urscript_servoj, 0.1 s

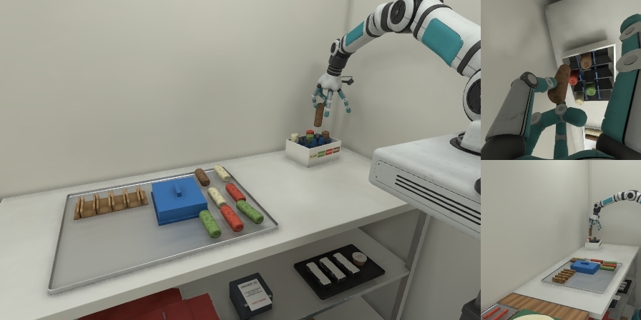R joints 16 57 53 9 54 -136, 817 -191 1091, 29 4 -96, -42 90 -9, 95, tips 0 -25 146, 111 -36 130, 69 95 129, -14 20 147, 20 6 93. Torso joints 809. Base. Camera -224 679 1375, 84 -38 -39, -41 -91 0
servoj([0.2869, 0.9955, 0.9280, 0.1486, 0.9470, -2.3747])
rq_move(102)
set_thumb([0.000, -0.025, 0.146])
set_index([0.111, -0.036, 0.130])
set_middle([0.069, 0.095, 0.129])
set_ring([-0.014, 0.020, 0.147])
set_little([0.020, 0.006, 0.093])
set_torso([0.809])
set_base([0.000, 0.000, 0.0000])

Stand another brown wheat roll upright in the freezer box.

servoj([0.2858, 1.0092, 0.9032, 0.1424, 0.9707, -2.3679])
rq_move(125)
set_thumb([0.000, -0.021, 0.144])
set_index([0.111, -0.037, 0.129])
set_ring([-0.011, 0.014, 0.145])
